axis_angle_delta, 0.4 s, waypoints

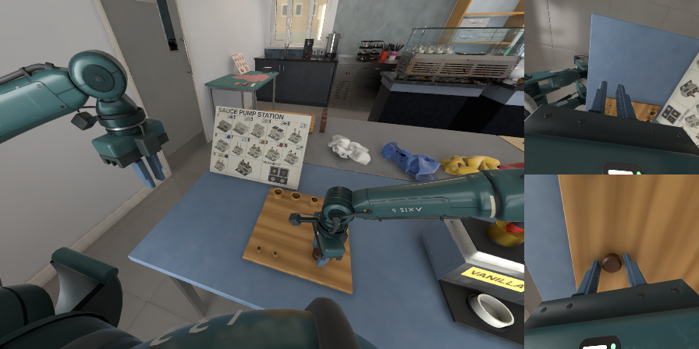R 399 -53 27, 0 0 -100, 95 30 0, 42. L 327 352 261, 0 0 -100, 100 -4 0, 17. Base. Camera 111 26 518, 74 24 -63, 30 -95 0

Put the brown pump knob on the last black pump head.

right rotation: -0.38 -0.83 -0.42 0.1; gripper: 0.0
base: 0.0 0.0 0.0
